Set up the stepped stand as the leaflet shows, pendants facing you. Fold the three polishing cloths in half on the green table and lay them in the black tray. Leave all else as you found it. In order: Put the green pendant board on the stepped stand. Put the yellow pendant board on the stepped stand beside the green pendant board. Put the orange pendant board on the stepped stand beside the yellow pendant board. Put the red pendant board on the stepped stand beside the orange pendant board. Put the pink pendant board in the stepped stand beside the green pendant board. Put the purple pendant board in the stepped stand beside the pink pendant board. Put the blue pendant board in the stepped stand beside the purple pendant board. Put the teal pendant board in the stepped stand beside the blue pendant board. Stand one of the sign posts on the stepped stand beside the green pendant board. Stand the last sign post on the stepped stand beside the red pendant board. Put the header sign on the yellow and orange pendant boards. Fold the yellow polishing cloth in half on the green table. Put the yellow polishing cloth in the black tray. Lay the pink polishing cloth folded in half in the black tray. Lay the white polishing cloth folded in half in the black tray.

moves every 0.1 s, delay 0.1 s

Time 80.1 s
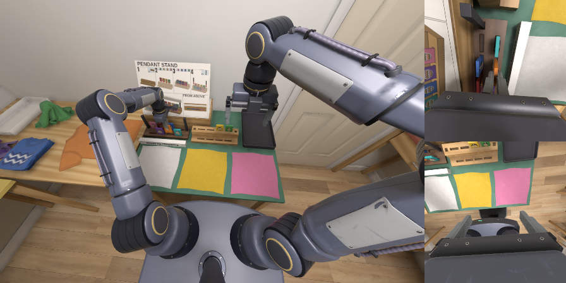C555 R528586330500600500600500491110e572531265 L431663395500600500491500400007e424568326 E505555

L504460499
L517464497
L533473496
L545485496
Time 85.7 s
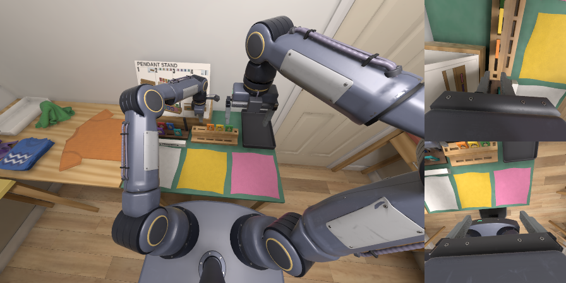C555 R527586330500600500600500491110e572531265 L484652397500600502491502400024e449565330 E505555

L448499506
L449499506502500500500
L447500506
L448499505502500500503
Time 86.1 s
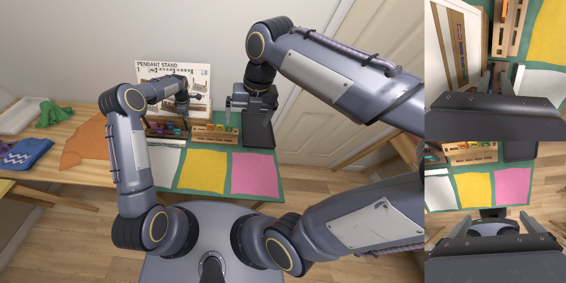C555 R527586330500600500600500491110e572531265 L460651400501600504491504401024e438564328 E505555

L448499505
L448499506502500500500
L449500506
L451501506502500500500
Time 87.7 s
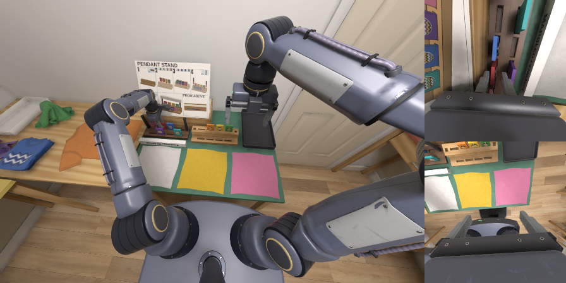C555 R528586330500600500600500491110e572531265 L417672406501600509491509401027e419579330 E505555

hold
L501499499500500500493
hold
hold
hold
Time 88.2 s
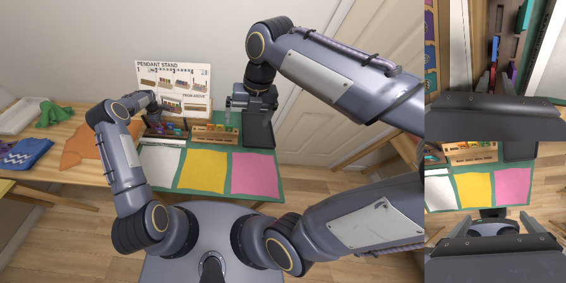C555 R528586330500600500600500491110e572531265 L417673406501600509491509401022e419580330 E505555

L500499499500500500493
hold
L501499499500500500495
hold
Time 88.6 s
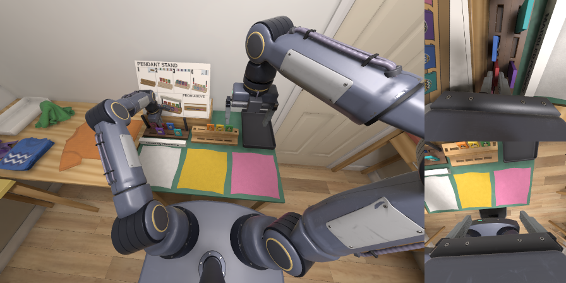C555 R528586330500600500600500491110e572531265 L417673406501600509491509401008e419580330 E505555

L501499499500500500497
hold
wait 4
L500493499
L500488499
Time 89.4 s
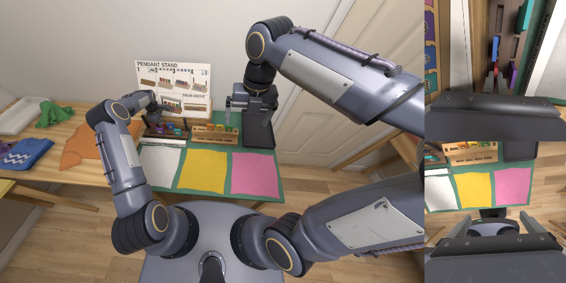C555 R528586330500600500600500491110e572531265 L417673406501600509491509401007e419580330 E505555

L501482499
L501479498
L501473498
L501468498
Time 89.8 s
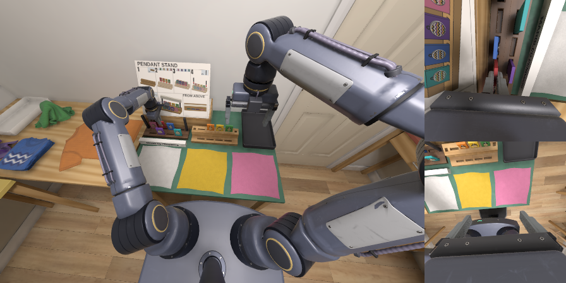C555 R528586330500600500600500491110e572531265 L417667406501600509491509401007e419577329 E505555

L500459498
L501453498
L505449497
L513451496
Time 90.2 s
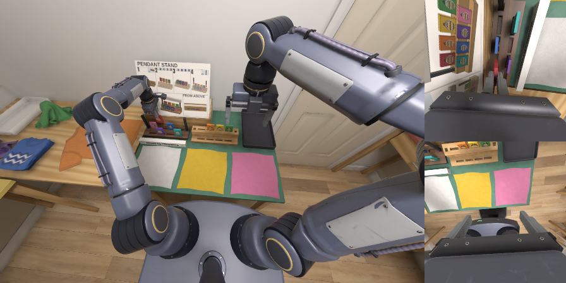C555 R528586330500600500600500491110e572531265 L417651405501600509491509401007e420570325 E505555

L529466494499500500500
L545483492498500500500
L553495491497500500500
L555498492497500500500
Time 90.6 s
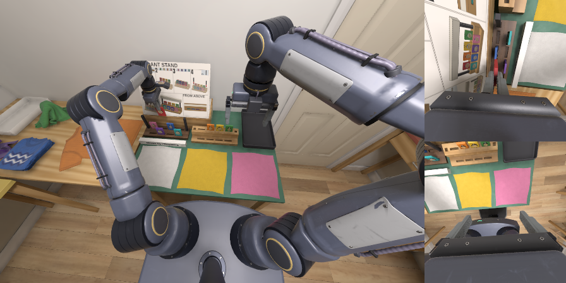C555 R528586330500600500600500491110e572531265 L428637404501600508491508401007e425562322 E505555

L555500492497500500500
L555500492497500500500
L554499492498500500500
L555500492498500500500
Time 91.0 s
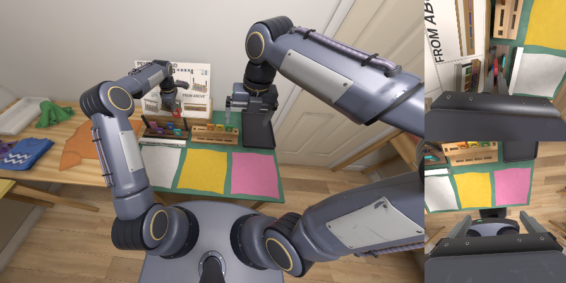C555 R527586330500600500600500491110e572531265 L451636400501600503491503400007e434560323 E505555

L553502492498500500500
L550505493498500500500
L543512494
L533518496
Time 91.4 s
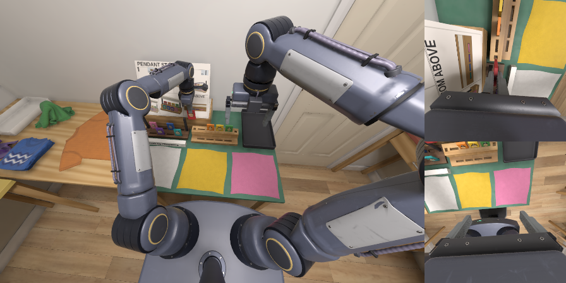C555 R527586330500600500600500491110e572531265 L473638398500600500491500400007e445561326 E505555

L519523497
L510526498
L503527499
L500526499
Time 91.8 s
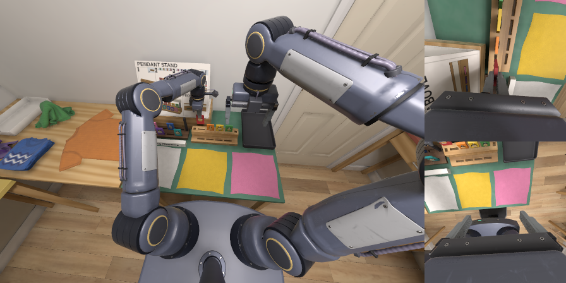C555 R527586330500600500600500491110e572531265 L483647396500600500491500400007e450564329 E505555

L499520499
L500513499
L500506499
hold
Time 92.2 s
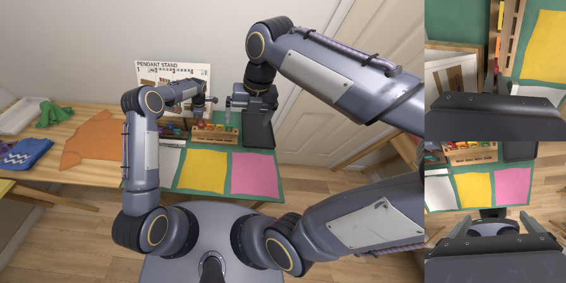C555 R527586330500600500600500491110e572531265 L483656397500600500491500400007e451568331 E505555

hold
hold
L500500499
L500502499
L500503499
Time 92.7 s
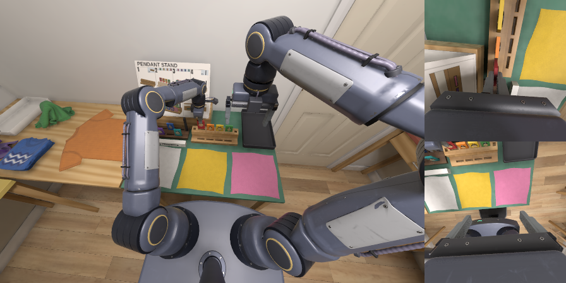C555 R527586330500600500600500491110e572531265 L483657397500600500491500400007e451568331 E505555

L500504499
L500504499
L499505499
L499504499
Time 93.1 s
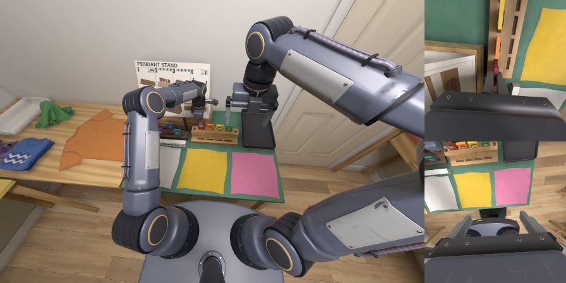C555 R527586330500600500600500491110e572531265 L483659397500600500491500400007e451569332 E505555

L500504498
L500504499
L500505499
L500505499
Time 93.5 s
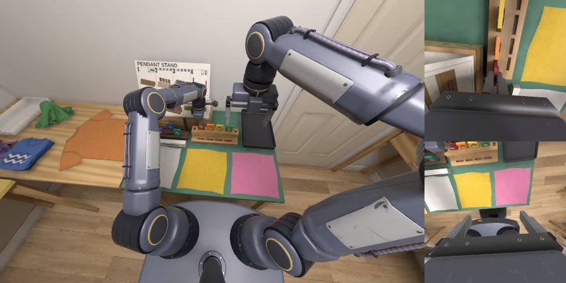C555 R527586330500600500600500491110e572531265 L483661396500600500491500400007e451570332 E505555

L500504499
L500504499
L500504499
L500503499
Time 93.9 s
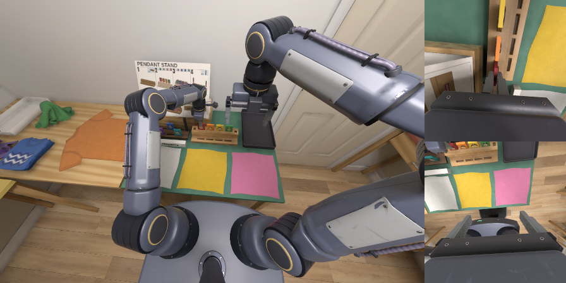C555 R527586330500600500600500491110e572531265 L483663396500600500491500400007e451571333 E505555

L500501499
hold
hold
L500500499500500500517
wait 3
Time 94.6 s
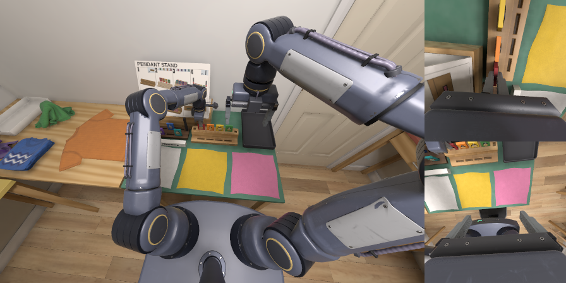C555 R527586330500600500600500491110e572531265 L483664397500600500491500400007e451571333 E505555

hold
hold
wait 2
L500494499
L499488499
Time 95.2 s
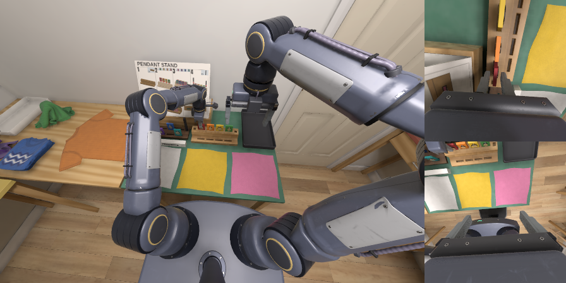C555 R527586330500600500600500491110e572531265 L483664396500600500491500400024e451571333 E505555

L499480499
L496476499
L486475501501500500500
L472479503
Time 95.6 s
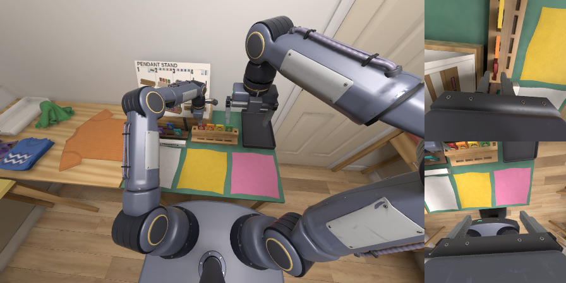C555 R527586330500600500600500491110e572531265 L483658396500600500491500400024e450568331 E505555

L459488504501500500500
L451494506502500500500
L447499506
L448499506502500500500
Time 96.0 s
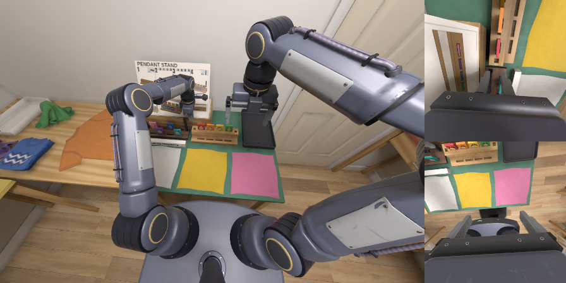C555 R527586330500600500600500491110e572531265 L467651399500600502491502400024e442565328 E505555

L448500505
L448499506502500500500
L448499506502500500500
L448499506502500500503
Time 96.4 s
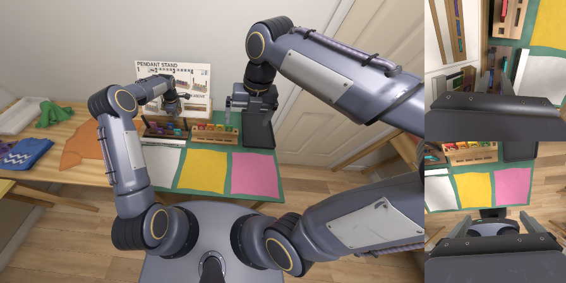C555 R527586330500600500600500491110e572531265 L445651402501600504491504401024e431565327 E505555

L448499505
L449499505502500500500
L450500506
L451501506502500500500
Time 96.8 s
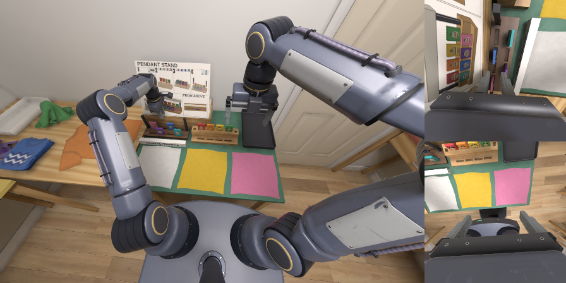C555 R528586330500600500600500491110e572531265 L423651404501600507491507401024e422569326 E505555

L457507505
L466514503
L479523501501500501500
L491528500
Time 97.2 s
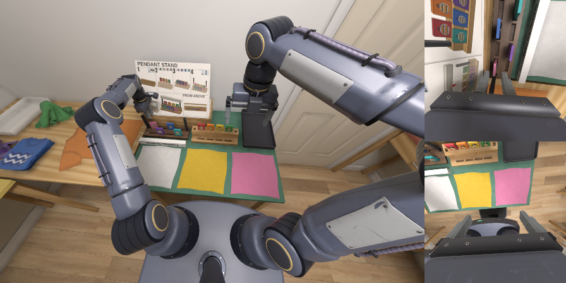C555 R528586330500600500600500491110e572531265 L405655407501600508491508401027e416576327 E505555

L498528499
L500525499
L501518499
L501515499
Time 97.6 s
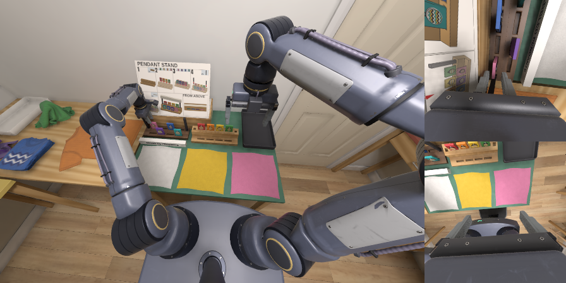C555 R528586330500600500600500491110e572531265 L403666407501600509491509401027e414582329 E505555

L501511499
L501509499
L501505499
hold
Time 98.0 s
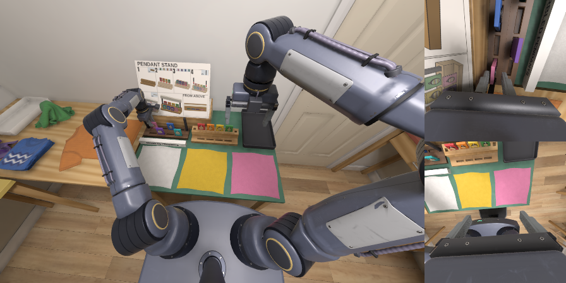C555 R528586330500600500600500491110e572531265 L403671407501600509491509401027e414585330 E505555

hold
L501498499500500500493
hold
hold
L501499499501500500493
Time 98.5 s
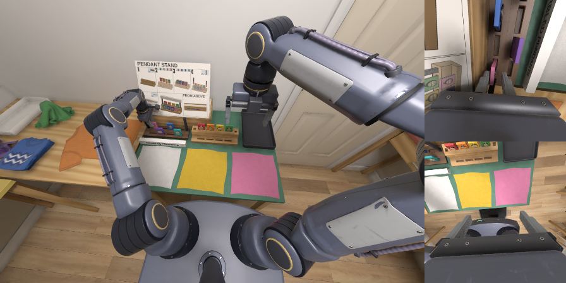C555 R528586330500600500600500491110e572531265 L403673407501600509491509401023e414585330 E505555

L501499499501500500493
L500498499500500500494
L500498499500500500495
L501499499500500500497
